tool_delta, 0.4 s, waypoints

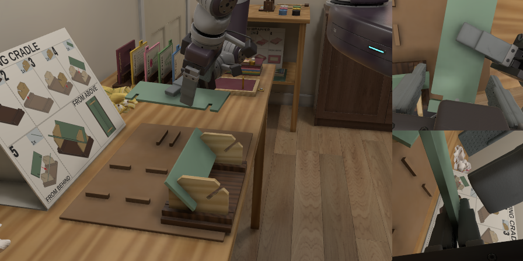R -53 340 964, -64 28 -71, -16 -96 -23, 10. L 0 307 924, -17 91 37, 41 -28 87, 86. Base. Camera 487, 0 41 91, 100 0 0

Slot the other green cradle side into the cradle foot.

R567502527515458521491 L450447419495491492500 B500500500
